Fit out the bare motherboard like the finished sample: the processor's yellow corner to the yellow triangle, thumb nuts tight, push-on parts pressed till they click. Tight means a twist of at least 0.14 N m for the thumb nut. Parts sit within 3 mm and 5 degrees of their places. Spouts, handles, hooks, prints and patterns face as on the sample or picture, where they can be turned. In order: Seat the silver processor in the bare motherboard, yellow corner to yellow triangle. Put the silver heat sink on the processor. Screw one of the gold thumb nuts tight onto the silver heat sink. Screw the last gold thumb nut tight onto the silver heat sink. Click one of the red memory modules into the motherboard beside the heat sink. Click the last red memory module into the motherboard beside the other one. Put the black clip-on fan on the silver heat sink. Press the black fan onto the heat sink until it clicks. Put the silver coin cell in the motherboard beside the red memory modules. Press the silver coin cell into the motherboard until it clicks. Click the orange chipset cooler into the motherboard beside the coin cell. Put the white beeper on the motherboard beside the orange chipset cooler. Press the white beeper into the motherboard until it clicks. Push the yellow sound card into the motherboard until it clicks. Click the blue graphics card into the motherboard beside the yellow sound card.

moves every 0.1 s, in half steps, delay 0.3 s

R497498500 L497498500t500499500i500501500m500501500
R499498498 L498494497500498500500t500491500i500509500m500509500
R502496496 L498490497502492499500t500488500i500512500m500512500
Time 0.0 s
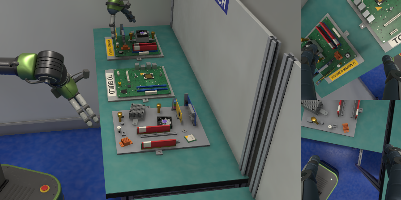C535 R451682489546589504541483410126t500425646i512574647m488574647e346626481 L470683656528596504445520419126t500575645i512426647m488426647e395617616

R505494494500500497500 L500486487500486500500t500489500i500511500m500511500
R507490492 L503482475500480500500t500489500i500511500m500511500
R510488493500502497500 L511478452497474502500t500489500i500511500m500511500
R511486492500502497500 L520478427494472505500t500489500i500511500m500511500
R514486489500502497500 L527480407492472509500t500489500i500511500m500511500
R516486488499502496500 L528484395492476509500t500489500i500511500m500511500
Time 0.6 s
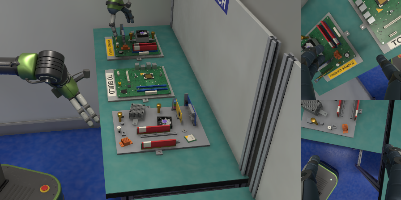C535 R451682489547588504540483410126t500425646i512574647m488574647e346626481 L470681654528596506450520416104t500561646i512440647m488440647e394618614

R517484487499502496500 L529490390493478508500t500489500i500511500m500511500
R519482488499502496500 L529494387494480505500t500489500i500511500m500511500
R520478487499502496500 L529496387495480504500t500489500i500512500m500512500
R522476486499502496500 L531496389495478504500t500488500i500512500m500512500
R522476483498502494500 L531496389494474505500t500488500i500512500m500512500
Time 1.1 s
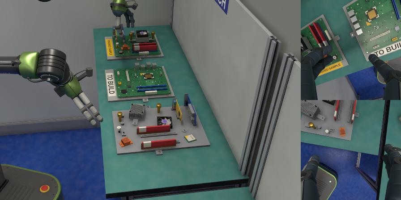C535 R455679487549587503539482410126t500425646i512574647m488574647e348626481 L475678637522597507465514407070t500544646i512457647m488457647e394619608

R524474482500504493500 L531496389494472505500t500491498i500507499m500507499
R527474482 L531498386494472505500t500496500i500504500m500504500
R527472482500504493500 L531498386494472505500t500492498i500506499m500506499
R525472481 L529498387494472505500t500484495i500513497m500513497
R524472482498502494500 L531498389494472505500t500501500i500501500m500501500
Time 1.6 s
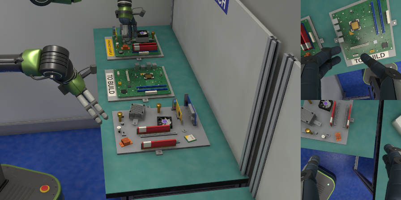C535 R459675484551586502537480409126t500425646i512574647m488574647e352625480 L481678617518598507478511403039t500529646i512472647m488472647e394621601

R524472482500502493500 L531498389494472505500i500497501m500497501
R524472482500504493500 L531498389494472505500
R522474483 L531498389495472506500
R519474483499504496500 L531498389495472506500
R518476484499502496500 L531496389494474505500i500499500m500499500
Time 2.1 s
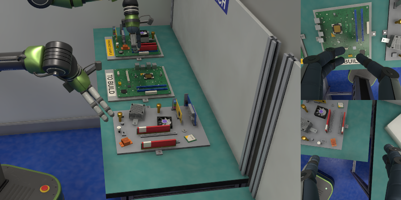C535 R465670481555584501534478409126t500425646i512574647m488574647e355624479 L488678595512599506497507400022t500519643i512480646m488480646e396620595

R518476484498502494500 L531498389495478504500
R516478485 L531500389495478504500
R515480486499502496500 L531504389495478504500
R512482489499502496500 L529508390495476504500
R510484490 L529514393494474505500
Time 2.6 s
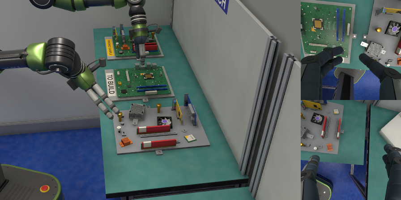C535 R470665477558582499532477408126t500425646i512574647m488574647e358623478 L494678573506600505516504401032t500525645i512476647m488476647e402618588

R510486493 L525520408494472505500
R508488494500502497500 L520524427494472505500
R506490495 L511526449495478504500
R504490495 L507528467
R500492497499500498500 L502522483
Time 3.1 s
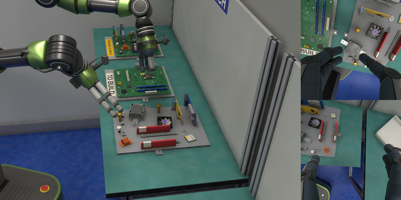C535 R473661475560580498530475408126t500425646i512574647m488574647e360623477 L501680549502600502534501406033t500526645i512476647m488476647e410613580

hold
L498506497
hold
hold
hold
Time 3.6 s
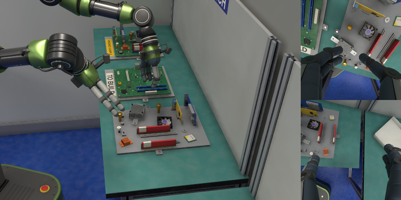C535 R474660474561579497529475408126t500425646i512574647m488574647e361623477 L503685542500600500543500410033t500526645i512476647m488476647e413610577

hold
hold
L497496502
R496496501
L496496501
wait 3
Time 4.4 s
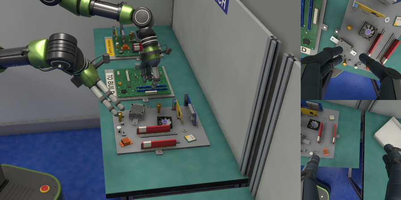C535 R474660474561579497529474408126t500425646i512574647m488574647e361623477 L503686542500600500543500410033t500526645i512476647m488476647e413610577

hold
B506497500
B516493499
B527489499
B535486499
B542483499
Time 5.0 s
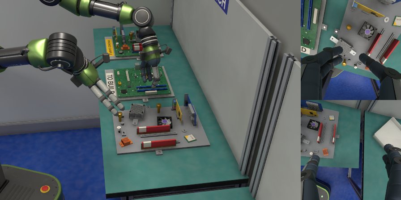C535 R474659473561579497529474408126t500425646i512574647m488574647e361623476 L504685541500600500543500410033t500526645i512476647m488476647e414610576

R504504495 B546481498
B547480498
B546480498
B543482498
B537485498
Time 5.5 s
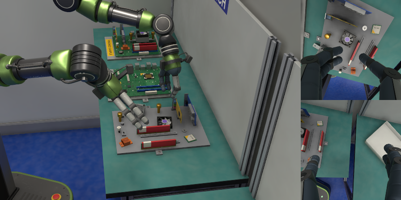C535 R494660457561579497529475408126t500425646i512574647m488574647e378622463 L523686525500600500542500409033t500526645i512476647m488476647e431610563

B529488499
B520491499
B510496500
hold
hold
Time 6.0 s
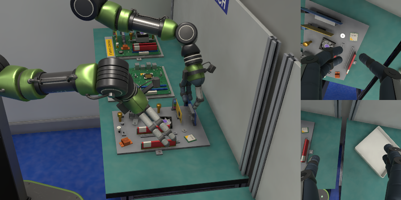C535 R509660444561579497528475407126t500425646i512574647m488574647e396623449 L539686511500600500542500409033t500526645i512476647m488476647e449611548

hold
hold
hold
hold
hold
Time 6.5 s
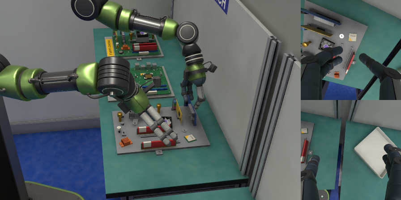C535 R510659443561579496528474408126t500425646i512574647m488574647e397623447 L540685511500600500542500409033t500526645i512476647m488476647e451611547

hold
hold
hold
hold
hold
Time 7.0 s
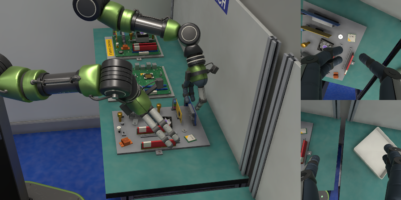C535 R511660442561579497528475407126t500425646i512574647m488574647e398623447 L541686510500600500542500409033t500526645i512476647m488476647e451610546

hold
R497500500 L497500500
R497508500e503510500 L497508500e504508499
R496524501e504524499 L496522501e504522499
R496542501e504540499 L496540501e506538498
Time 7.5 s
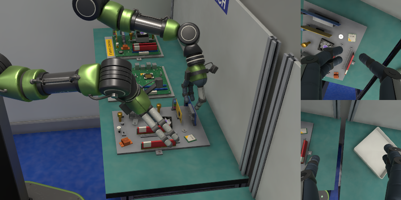C535 R511660442561579496528474407126t500425646i512574647m488574647e398623447 L541686510500600500542500409033t500526645i512476647m488476647e451610547

R498558501e504550499 L498558501e509546498
R500564500e503556500 L498566501e509550498
R500564500e503556500 L500564500e509552498
R498558501e503556500 L497558500e504554499
R496558501e503556500 L497556500e504554499
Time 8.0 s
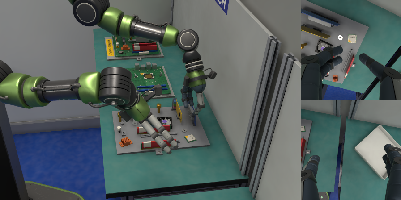C535 R511667442561579496528474407126t500425646i512574647m488574647e398628447 L541693510500600500542500409033t500526645i512476647m488476647e451616546

R496556501e504556499 L496554501e504554499
R497554500e504556499 L496552501e504554499
R497554500e504554499 L498552501e504554499
R498548501e504554499 L498548501e504554499
R498538501e506552498 L498538501e502552499
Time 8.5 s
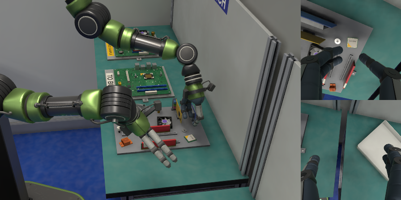C535 R511679443561579496528474407126t500425646i512574647m488574647e398639447 L541705510500600500542500409033t500526645i512476647m488476647e452627546

hold
hold
hold
hold
hold
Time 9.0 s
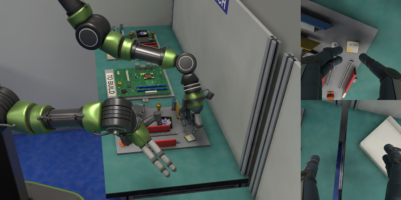C535 R511687443561579497528474407126t500425646i512574647m488574647e398650447 L541713510500600500542500409033t500526645i512476647m488476647e451638547

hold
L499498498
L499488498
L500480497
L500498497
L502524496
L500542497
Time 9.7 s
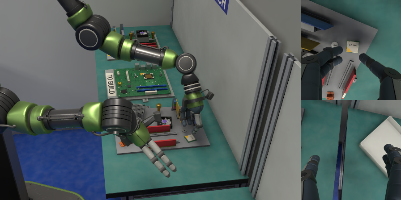C535 R511687443561579497528474407126t500425646i512574647m488574647e398650447 L541713510500600500542500409033t500526645i512476647m488476647e451638547

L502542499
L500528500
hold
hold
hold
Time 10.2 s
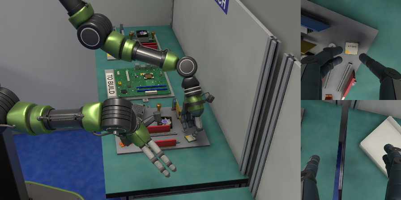C535 R511687443561579496528474407126t500425646i512574647m488574647e398650447 L541716509500600500542500409033t500526645i512476647m488476647e454637546

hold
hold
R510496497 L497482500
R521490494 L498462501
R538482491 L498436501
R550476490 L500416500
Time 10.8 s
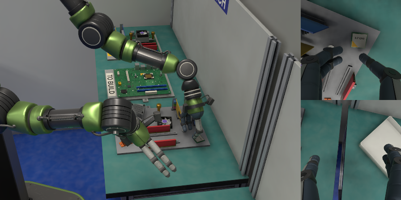C535 R511687443561579496528474407126t500425646i512574647m488574647e398650447 L542719509500600500542500409033t500526645i512476647m488476647e454636546

R556472488 L504402499
R554472489 L513400497500498500500
R546476490 L522428496
R534480492 L529458495
R521486494 L522484496
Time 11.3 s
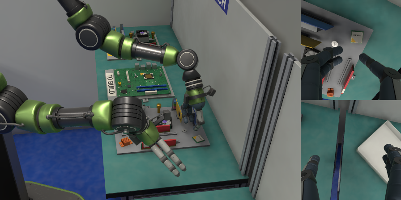C535 R517685441561579497528474407126t500425646i512574647m488574647e406647445 L542709509500600500542500409033t500526645i512476647m488476647e451638546

L513494497
hold
hold
hold
hold
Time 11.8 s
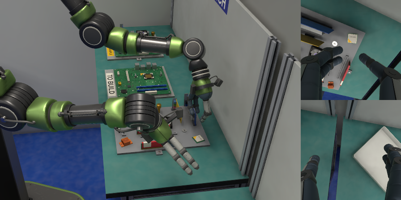C535 R526681439561579497528474407126t500425646i512574647m488574647e413644444 L547698508500600500542500409033t500526645i512476647m488476647e455635545

R498500501
R498508501e504508499 L498508501e504506499
R498520501e504520499 L498520501e504518499
R498530501e504530499 L498530501e504530499
R498528501e504528499 L497526500e504528499
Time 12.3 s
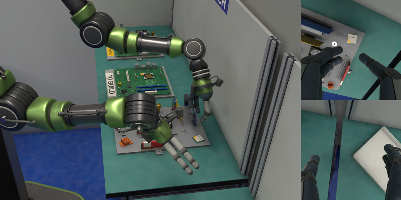C535 R526681439561579496528474407126t500425646i512574647m488574647e413644444 L547698508500600500542500409033t500526645i512476647m488476647e455635545

L497516500
hold
hold
hold
L501486502
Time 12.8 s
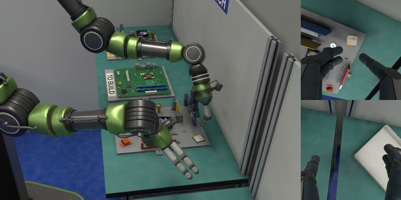C535 R526686439561579496528474407126t500425646i512574647m488574647e413649444 L547702508500600500542500409033t500526645i512476647m488476647e455640545

R497500500 L505480504
L510502503
L510540503
L507572502
L504586502
L501578502
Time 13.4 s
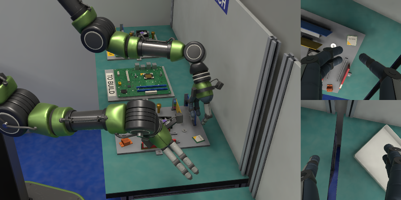C535 R526686439561579496528474407126t500425646i512574647m488574647e413649444 L548701509500600500542500409033t500526645i512476647m488476647e456640545

L498562501
L497536502
hold
hold
hold
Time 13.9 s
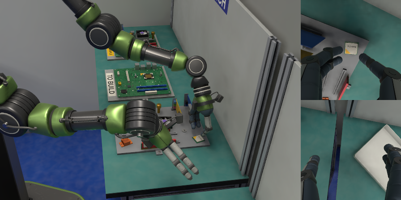C535 R526686439561579496528474407126t500425646i512574647m488574647e413649444 L549716509500600500542500409033t500526645i512476647m488476647e461636545

L497498500
hold
L497498500
L497508500
L497518500
L497524500
L497524500
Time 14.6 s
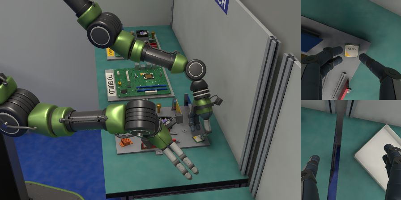C535 R526686439561579496528474407126t500425646i512574647m488574647e413649444 L549719509500600500542500409033t500526645i512476647m488476647e462635544

L497516500
hold
hold
hold
hold
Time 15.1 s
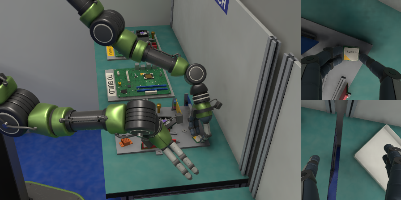C535 R526686439561579496528474407126t500425646i512574647m488574647e413649444 L549723509500600500542500409033t500526645i512476647m488476647e465632544

hold
hold
hold
L494496502
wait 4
Lt500492500i500509500m500509500
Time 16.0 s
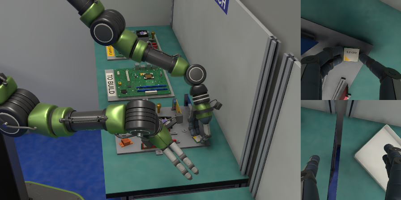C535 R526686439561579496528474407126t500425646i512574647m488574647e413649444 L549723509500600500542500409033t500526645i512476647m488476647e465632544

Lt500499500i500502500m500502500
Lt500495499i500504499m500504499
Lt500496500i500506500m500506500
Li500505500m500505500
Lt500497501i500504500m500504500
Lt500496501i500499500m500499500
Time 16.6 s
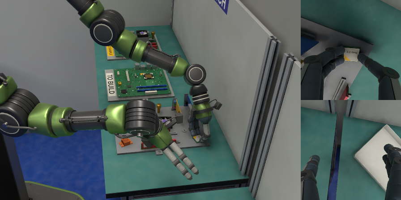C535 R526686439561579496528474407126t500425646i512574647m488574647e413649444 L549723509500600500542500409025t500522645i512480647m488480647e464632544

Lt500499499i500502499m500502499
Lt500495498i500506498m500506498
Lt500493497i500508498m500508498
hold
Lt500492497i500507498m500507498
Lt500491497i500508498m500508498
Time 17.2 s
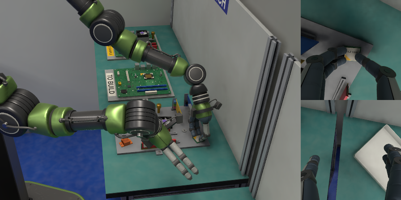C535 R526686439561579496528474407126t500425646i512574647m488574647e413649444 L549723509500600500542500409014t500517645i512485646m488485646e464632544

Lt500490496i500508497m500508497
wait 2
L496490501
L496480501
L496466501
L497454502500502500500
L493434508500504500500
L489416518500506500500
